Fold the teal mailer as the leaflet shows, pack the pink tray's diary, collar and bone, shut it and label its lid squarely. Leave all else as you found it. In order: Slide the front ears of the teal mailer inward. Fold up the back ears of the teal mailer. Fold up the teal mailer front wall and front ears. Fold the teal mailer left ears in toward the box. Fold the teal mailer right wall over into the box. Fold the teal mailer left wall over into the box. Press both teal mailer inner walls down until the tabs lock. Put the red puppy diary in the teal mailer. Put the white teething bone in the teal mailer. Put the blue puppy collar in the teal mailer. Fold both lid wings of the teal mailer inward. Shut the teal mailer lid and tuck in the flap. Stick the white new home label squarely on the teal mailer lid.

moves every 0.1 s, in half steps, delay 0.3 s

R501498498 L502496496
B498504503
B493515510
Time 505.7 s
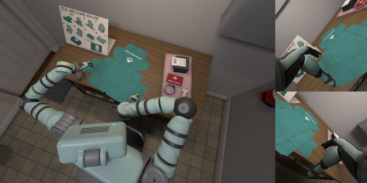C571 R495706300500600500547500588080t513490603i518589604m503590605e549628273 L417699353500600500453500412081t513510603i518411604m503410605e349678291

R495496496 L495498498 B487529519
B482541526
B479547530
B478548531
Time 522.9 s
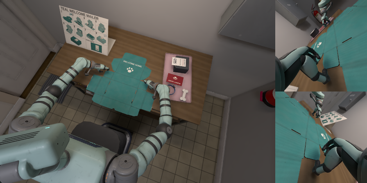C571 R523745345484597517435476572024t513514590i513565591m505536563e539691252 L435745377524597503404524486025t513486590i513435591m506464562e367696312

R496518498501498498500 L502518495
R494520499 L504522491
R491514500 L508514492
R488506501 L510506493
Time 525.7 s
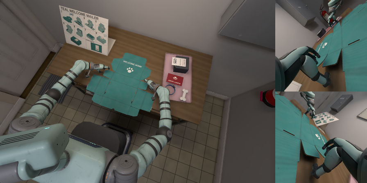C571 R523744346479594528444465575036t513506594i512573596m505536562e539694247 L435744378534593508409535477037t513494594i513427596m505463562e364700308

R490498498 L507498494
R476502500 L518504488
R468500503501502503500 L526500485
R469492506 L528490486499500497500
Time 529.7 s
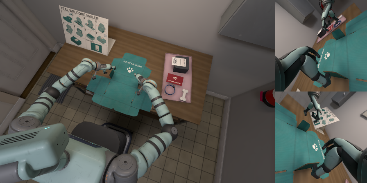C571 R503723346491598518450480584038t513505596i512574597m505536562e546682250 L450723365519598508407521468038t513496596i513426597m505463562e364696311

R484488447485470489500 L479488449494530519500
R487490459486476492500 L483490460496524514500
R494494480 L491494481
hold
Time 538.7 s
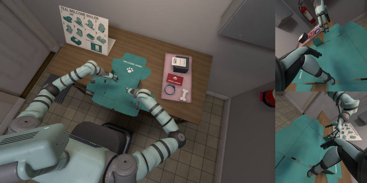C571 R491724316507599514419498558080t512493604i518584606m503588605e553678241 L454728346501600490401500489079t513506605i518417606m503413605e367693314

R451524414526484485500t500501499i500500498m500495500e477562428 L501552498
R455530425528488486500t500502499i500498498m500495500e467568422 L501538498
R460536436531492485500t500502500i500496499m500495500e462564419 L499524497
R467544457533496486500t500504500i500499499m500495500 L497522497
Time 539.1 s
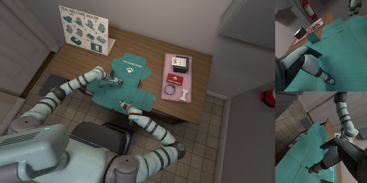C571 R481729297514593535412496548070t513499605i518579607m503584605e552688226 L459743344502599486401499483079t513507604i518417606m503414605e373699310

R472550474534498489500i500498500m500495500 Lm500499502
R476556480534500489500t500508500i500496500m500498500 L498520499m500500503
R479562484532500488500t500501500i500499500m500498500
R489564495519500491500t500507500i500495500m500497500 Lt499499500
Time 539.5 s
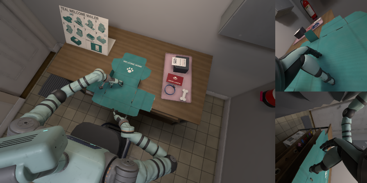C571 R472737284520580556409495541063t513501605i517577606m503578605e544702209 L460747344505599488402502482079t513507604i518417606m503414603e374701308

R500560509509500495500t500498500i500501500m500499500 Lm499499503
R508536526i500501500 Lm499499504
R514506537
R516482533
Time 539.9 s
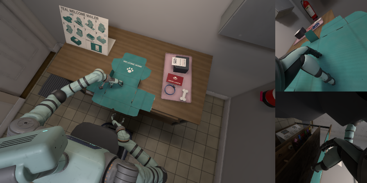C571 R468750281526565571408493540055t513506605i517574606m504575605e532710194 L460747344505599488402503482079t513508604i518417606m504415604e374701308

R516470523 Lt499499500m499498503
R511462514
R511456514 Lt499499500
R513452521499502502500
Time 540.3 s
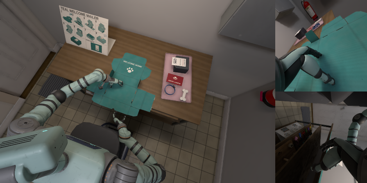C571 R470753286527564572408493540057t513505605i517575606m504574605e532711198 L460747344506599488402504482079t513507604i518417606m504415605e374701308

R513450530498504505500m498501500 Lt499499500
R511458535493510515500 Lm501499501
R508472536489518524500
R510482537488522527500m497502500e493508521
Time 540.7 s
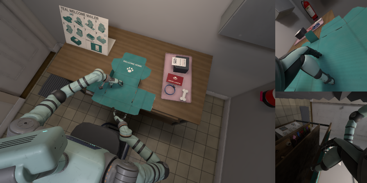C571 R472745289526565572408493540057t513505605i517575606m505574605e536708202 L460746344506599488402503482079t513506604i518417606m502414606e374701308

R510486537486524527500m497502500 Lm502501501
R510490537485524524500m497502500 Lt499500499
R508496536485524524500 Lm502502501
R508498536485526524500 Lt499498500
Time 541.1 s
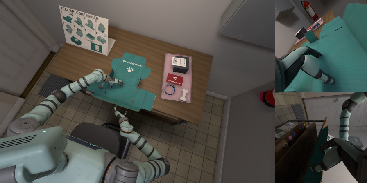C571 R473739294524572566413485548057t513505605i517575606m505573605e537708207 L460747344506599489402504482079t513506604i518416606m502412605e374701308

R509500535485526524500 Lt500495501m502503502
R509502535484526521500
R507506534482528520500m499501501 Lt499495501
R505510533483528519500 Lm501504503
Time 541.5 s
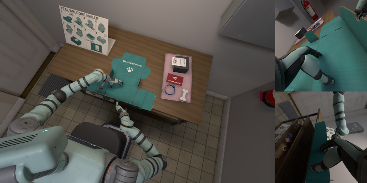C571 R474738301519583552429475566057t513505605i517575606m503575605e533712211 L460747344506599488402503482080t513506603i518416606m503412605e374701308

R507512529486526518500 Lm501505503
R505510518491518511500
R503504508
Lm501506502
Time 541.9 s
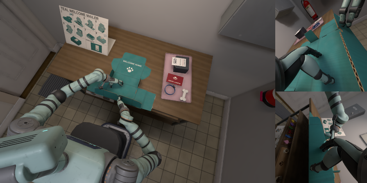C571 R475739307514591538447474581058t513505605i517575606m502575605e526716215 L460747344505599488402503482079t513506604i518416606m503412605e374701308

Rm500501501 Lt498497500
R507498499 Lm501507502
R522488470497502503500
R538480440494504504500 Lm501507503
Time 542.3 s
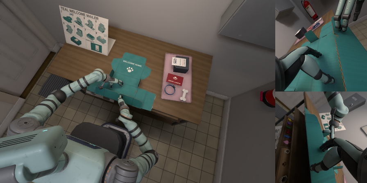C571 R475740309512593534455475586058t513504605i517575606m503575605e523718216 L460747344506599488402503482079t513505604i518416606m503412605e374701308

R549490424493506506500 Lt498496501m501508503
R557506420490508507500m500499500
R565516424489508506500
R573520434489508506500 Lt498497500
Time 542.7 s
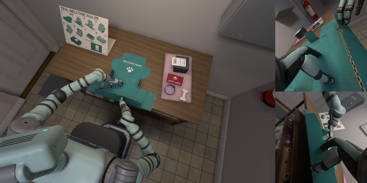C571 R479738302511594532456476587058t513504605i517575606m503575606e526716210 L460747344505599488402503482078t513505604i518416606m504413605e374701308

R576514453486508507500m500500499
R573502473484510506500 Lm501508502
R550490505493518506500
R523484532504526506500
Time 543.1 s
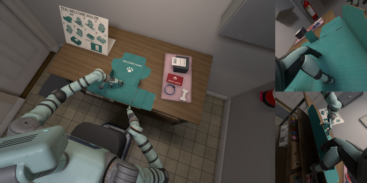C571 R493741286508597524463480591058t513504605i517575606m503575606e536707191 L460747344506599488402503482078t513505604i518416606m503413605e374701308

R504484541511532505500 Lm502508503
R493486541514534504500
R487488538516534503500 Lt499497501
R479490537518534504500 Lm501509503
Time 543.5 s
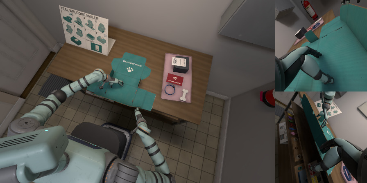C571 R504740285505598519476482596057t513504605i517575606m503574605e540702189 L460747344505599488402503482078t512505604i518416606m503414605e374701308

R472490538516534503500e405554517
R466492537516534503500e402546522 Lt500498500
R455492537512524503500
R445494535508514501500t500502500i501499500m500498501
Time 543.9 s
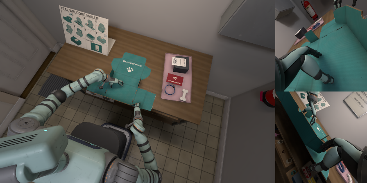C571 R501737294508595529502471596057t513504605i517575606m503574605e523716191 L460747344506599488402503482077t513504604i518416606m504414605e374701308

R447496527m500499500
R453498516t500507500i501497500m500497500
R467500510t501510500i500495500m500496500 Lm501509502
R477502507t500506500i500497500m500497500
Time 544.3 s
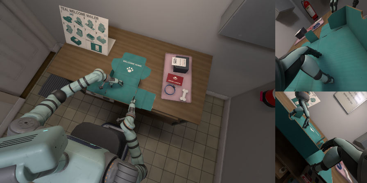C571 R492736301512593536521463590057t513505605i517573606m503575605e504724197 L460747344506599488402504482077t513504604i518416606m503414605e374701308

R482502505t500506500i500496500m500498500e497502507
R486502502t500500499i500499500e506500507
R488502501t500503500i500498500e502500505
R488500501t500499500i500501500e498500504 Lm501510502
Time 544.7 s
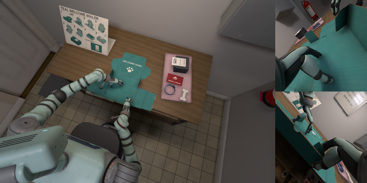C571 R484736304512592536521462590044t513513605i517569606m503571605e497725200 L460747344506599488402504482077t513504604i518416606m504414605e374701308

R490500502t500502500i500499500e502500505
R491500500t500498500i500501500e506500505 Lt500498500
R491502500t500501500i500499500e503500503
R491502500t500498500i501501500e498500504
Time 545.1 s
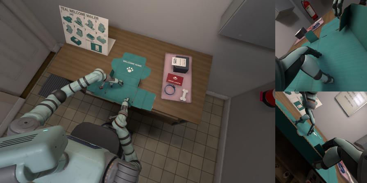C571 R481736304512592536521462590042t513515605i517568606m503570605e497725201 L460747344506599488402504482077t513504604i518416606m504414605e374701308

R491500500t500501500i501499500e503500503
R493500501t500498500i501501500e506500505
R496500500t500502500i500499500e503500503
R496500500t500499500i500501500e499500502
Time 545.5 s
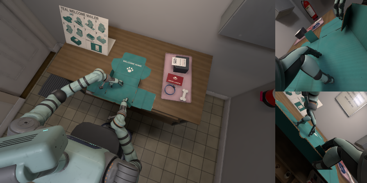C571 R479737304512592536521462590042t513514605i517568606m503570605e497725202 L460747344506599488402503482077t513504604i518416606m504414605e374701308

R496500500t500502500i500499500e497500501
R496500500t500502500i500498500m500499500e496500500
Rt500509499i500491499m500492499e497500501 Lm501511502
hold
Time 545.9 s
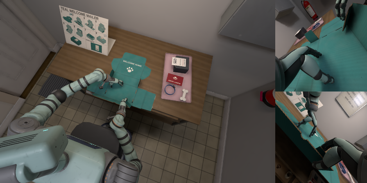C571 R478737304512592536521462590042t513514605i517568606m503570605e498726202 L460747344505599488402503482077t513504604i518416606m504414605e374701308

R499498502t500508498i500492499m500492499
Rt500507499i500493499m500494500
Rt500503499i500496499
Rt501500500i500499500
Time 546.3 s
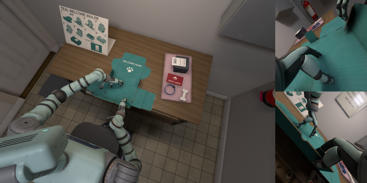C571 R477737304512592536521462590031t513520604i517562605m503565605e498726202 L460747344505599488402503482077t513504604i518416606m504414605e374701308

R502500501t501501500i500499500m500498500
R503500503
Rt500501500i500498500
Rt500502500i500498500
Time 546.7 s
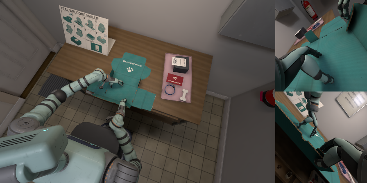C571 R477737304512592536521462590023t513523603i517558604m503559605e497726203 L460747344505599488402503482077t513504604i518416606m504414605e374701308

Rm500499500 Lt501498501m500512503
hold
R501498503i500498500
R503496503t500503500m500499500 Lt501498500
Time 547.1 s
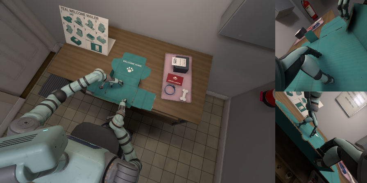C571 R477737304512592536521462590022t513523604i517558605m503558605e498726203 L460747344505599488402503482077t513504604i518416606m504414605e374701308

R503494503
R503490503m500499500
R502482501t500501500i500499500e503500508
R498470495t500499500i500501500m500501500e513498510
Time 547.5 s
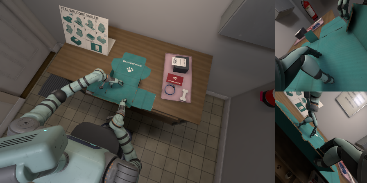C571 R477737304512592536521462590021t513523604i517557605m503557605e498726203 L460747344506599488402504482077t513505604i518416606m503414605e374701308

R497462488e509498509 L485502495
R496458485t500499500i500502500m500502500e496500505 L464468497m501512502
R496464500496494500500t500501499i500499500m500501500e505500524 L450434500t500502501
R496480524487482501500t500500499i500501500e530494560 L446412498t499504501m500497499
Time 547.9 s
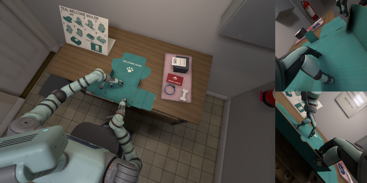C571 R477733304512592536521462590021t513522604i517557605m503556605e499726204 L460747344506599488402504482077t513504604i518416606m503414605e374701308

R497492540480474500500t500493500i500506500m500507500e537490578 L440420487499498502500t499501500i500501499m499493498
R500496548478472499500t499487500i500513500m500513500 L436444467501496503500m499492498
R502496549478470499500t499482501i500517500m500517501 L433464453505492504500t500496500i500501500m500498499e423494477
R500494548478470501500t500480500i500519500m500518500 L433480444505490502500i500499499e424500464
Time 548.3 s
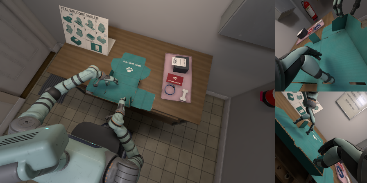C571 R476727305510594532515467593023t513522604i517558605m503558605e502725211 L451735344503599487402501482073t513506605i518416606m504425607e364697311

R497496547479470502500t500482500i500515500m500517500 L434488438505490502500t500496500i500498499m500503500e425498458
R492500547482468501500 L432490437507490503500e426494456
R489506543485468500500i500505500 L434492438507490503500t500496500i500502498m500504500e427492452
R485512539488466501500t500498500 L435492438505490502500i500494499m500501500e431488449
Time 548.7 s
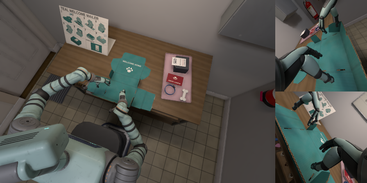C571 R476727316505598517494483598057t512505605i518575606m503574605e507722228 L437727336502600491403500477071t513503605i518420607m504418606e347695306

R479516537490466502500 L434496438507488503500t500493501i500498500m500502500e432488441
R476522535492466503500 L434508436508488501500t500497500i500497499m500503500e432490426
R471534531493468501500 L446526443512486499500i500507499e447506413
R464552526496472500500 L463546460515482496500t500502500i500503500m500500499e470532401
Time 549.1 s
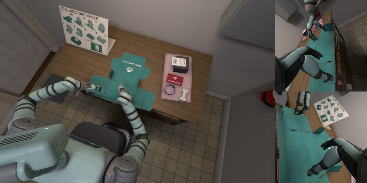C571 R474729326502600506469495595080t513493604i518586605m503586605e511716242 L422726323501600497405500469065t513499605i518421607m504422606e331693295

R463562519499478502500e487494518 L483558479516478494500t500496500i500499500m500502500e496552400
R468562512501486503500e496492514 L501558498517476492500t500500499i500499500m500501500e520560410
R480554504500492500500e497496507 L509540504514480493500i500501499e524548436
R492540499e494502499 L506518501507490499500t500502500i500501499e515524472
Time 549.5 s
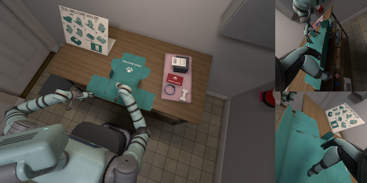C571 R467737333501600500447500585080t513493604i518586605m503586605e510712250 L410732312503600506409505458060t513496605i517423606m504424605e319695276

R499522497 L507500510503490499500i500502499e515516491
R500520496 L514492528503480493500i500503500
Rm501501502 L515490531503478493500
R501520498 L510494517
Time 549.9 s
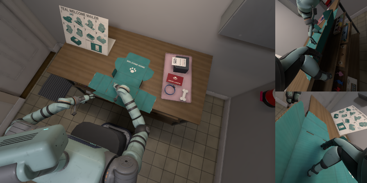C571 R462747335500600501441499581079t512493604i518585605m503585604e509711252 L411740313505599516416513447059t513495604i518422606m504425605e323704262

Rm502502502 L504496506
Rm502503503
Rt501502501
Ri501501499m503503503
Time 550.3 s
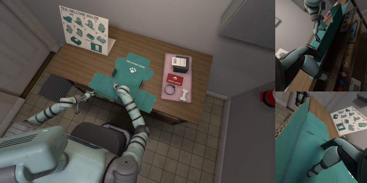C571 R462747335500600502441498581080t512492604i517585606m502584604e509711252 L413739317507598518424517437058t513496605i517425605m504426605e328709260

Ri501501499m503504503 L501500503
Rm503504502 L502502505
hold
Ri500502499m502505501 L500500504
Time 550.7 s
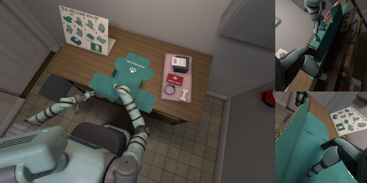C571 R462747335499600503441497581079t512492604i518585606m503584605e509711252 L413739317507598519424517438058t513496605i517425605m504426605e328709261

hold
Rt501502501
L500498504500498500500
Ri500504499m503506501 L510494511504488495500
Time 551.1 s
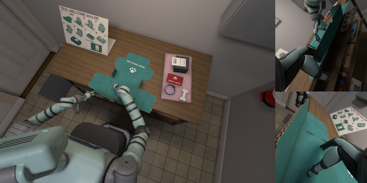C571 R462747335499600503442497581078t513493604i518582606m503584606e510711252 L413739318507598519424517438058t513496605i517425605m504426605e328709261

L522490521507474490500m499499500
L531490523508468486500m499499499
L538490519510466487500
Rm503507501 L544490515510466487500
L548492510510466487500m501497500
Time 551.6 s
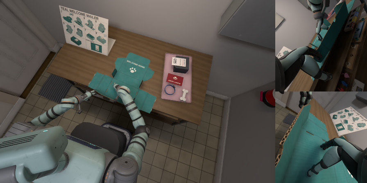C571 R462747335499600503442497581079t513493604i518584606m503584605e510711252 L415738320509597522431522431058t513496605i517425605m504426605e334714257

Ri500499500m502507500 L556494503509474489500
L563494497505484494500i501500500m501501501e569516487
L561496492502494496500i501499500m500501501e543510512
L554500487501500498500t500495500i503501500m500503500e523506521
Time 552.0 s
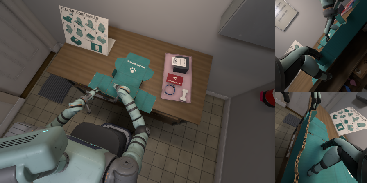C571 R462747335499600503442497581080t513493604i518586605m504585605e510711252 L425737323512594532454533418057t513496605i517426606m503426605e352723247

Rt505502501i500501500m503505501 L543502486t500490500i503503500m500504500e513504521
Rt507503501 L534502489t500491500e507502518
Rm504503502 L525502489t500491499i503505499m500505499e503500517
Rt506504501i500499500m501499501 L520504489t500498500i503502500m500502500e500500515
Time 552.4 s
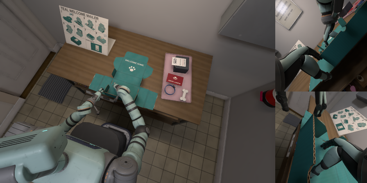C571 R462747335500600503441497581080t508492604i518585605m503588604e510711252 L435736321512593536463537415054t513495605i514431605m503426605e363725247

Rt504508502i500496501m500495501 L513504495t500494499i501506500m500506500e497500516
Rt504509503i500495501m500494501 L509502495i501505500m500505500e498500514
Rt504508503i500497501 L507500494t500493499i501506500m500506500e499500508
Rt504506502i500498500 L507502494t500496499i501503499
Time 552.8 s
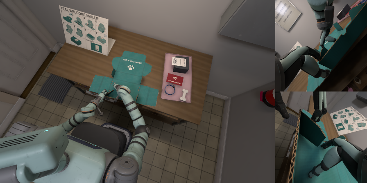C571 R463747335499600503441497581080t509492604i518586605m504589605e510711252 L441736319512593536462538415040t513486605i516436605m504430605e364726250

Rt504506502 L507502494t500497500
Rt504509503i500497501m501494502 L506500496t500499500e499500508
L506500496t500499500e498498510
Rt504508503i500497501m501495502 L504502495t500501500e501500503
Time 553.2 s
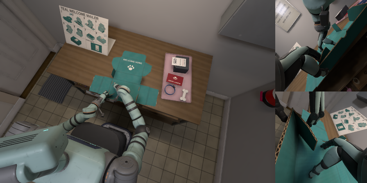C571 R462747335500600502441498581080t508492604i518584606m503588604e510711252 L443737317512593535462537416028t513480604i517442605m504437605e364726252

Rt504509503i500496501m501494502 L504500495t500499500e503500499
Rt504512503i500495501m501493502 L504500495t500501500
Ri500495501 L505500498t500499500
L503500497i500501500e498500510
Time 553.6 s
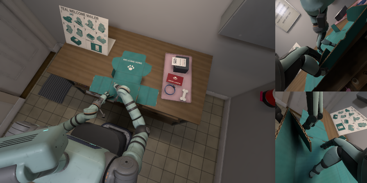C571 R462747335499600502441498581080t508493604i517583606m502588604e510711252 L444737316512593535462537416027t513479604i518442604m504437605e364726253

L503500499t500495499i500504500m500503499e497500512
Lt500494499i500507500m500506500e500500504
Lt500494499m500505500
Rt505510503i500498501 Lt500495499i500505499m500504499
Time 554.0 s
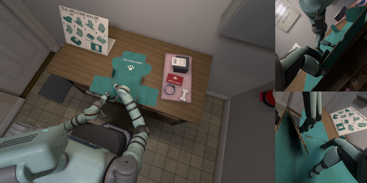C571 R462747335499600502441498581079t508493604i517581606m502588604e509711252 L445737315512593535461537416027t513479604i518442604m504437605e365726253

Rm501494501 Lt500498500i500503500m500503500
Lt500500501i500502500
Rt504511503
L497498501t500498500i500503500m500502500
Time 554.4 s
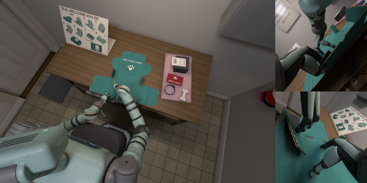C571 R462747336499600502441498581079t508493604i517581607m502588604e509711252 L446738315512593535461537416016t513474603i518447604m504443605e364726254

Lm500502500
Rt505509503 Lt500497499i500504499m500502500
Lt500497499i500504499m500502500
R498520495496500498500i500497501m501494502 Lt500496499i500504499
hold
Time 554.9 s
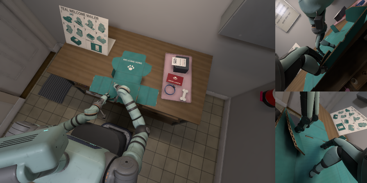C571 R462747335499600502441498581080t508493604i517583606m502588604e509711252 L445738315512593535461537416014t513474604i518448605m504446605e364726254

hold
Li499504499m500501499
Lm500501500
hold
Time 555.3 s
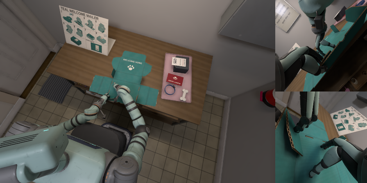C571 R462747335499600502441498581080t508493604i517583606m502588604e509711252 L445738315512593535461537416011t513472603i518449605m504448605e364726254

Lt500499500i500502500
Li500501500
R496520494 L496498500
R491520491496504498500e498502499 L488498497500502500500t500498500i500502500m500501500
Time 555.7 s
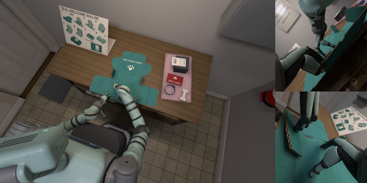C571 R462747335500600502441498581080t508493604i517583606m502588604e509711252 L445738315512593535461537416010t513472603i517451605m504448605e364726254

R485518489496506498500e501500498 L484498497500504500500i500502499
R485518489494506499500 L481500498500506500500i500503499
R483520488494506499500e498502499 L479498497500506500500t499497500i500503499m500501500
R483520488496506498500 L481498498500506500500t499497499
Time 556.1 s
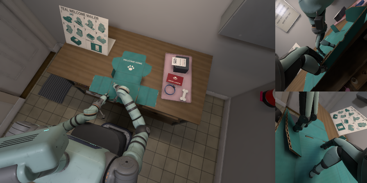C571 R461747335500600503442498582080t508493604i517583606m502588604e510711252 L444738315513593535460537416009t513472604i517450605m504449605e363725253

R486520487496504498500 L484498497500506500500i500503499m500501500
R486520487496504500500t505508502e495504498 L481498498500504500500i500504499
R483520488496506500500e498500499 L481498498500504500500t500499500i500503499
R483520488496506498500i501498500e497500501 L481498498500506500500
